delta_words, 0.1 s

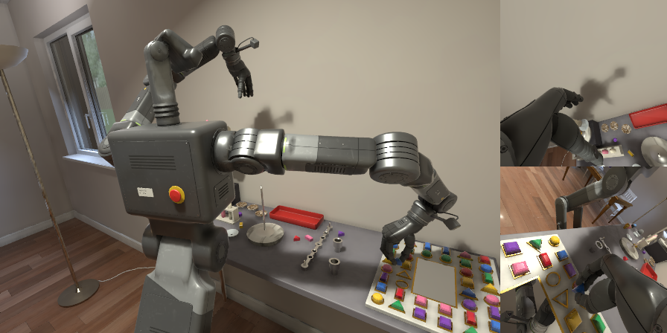R 408 542 668, 1 100 0, -100 1 9, 9, tips 14 32 124, 24 57 125, 6 55 126, -10 43 56, -22 42 51. L -21 17 1072, 0 100 0, -35 0 -94, 96, tips 15 12 123, 21 -106 124, 4 -106 125, -13 -107 122, -28 -104 102. Base. Camera 608, -3 29 96, 100 9 0

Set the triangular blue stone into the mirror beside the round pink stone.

R right 1 down 1 near 1 tipaway 0 close 9t501511497i498493497m500497498r500500500l501499500 L right 1 tipaway 0 B500500500
